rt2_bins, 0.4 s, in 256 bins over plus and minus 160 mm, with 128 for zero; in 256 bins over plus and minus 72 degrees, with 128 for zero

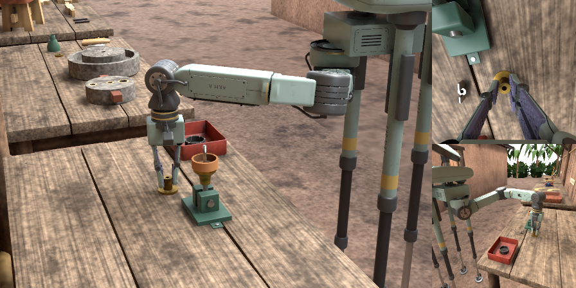R 712 208 37, 0 0 -100, 100 -5 0, 20. Base. Camera 845 1553 666, -17 -91 -38, -98 19 -2

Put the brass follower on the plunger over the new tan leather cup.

0 128 128 179 128 128 128 221 128 128 128
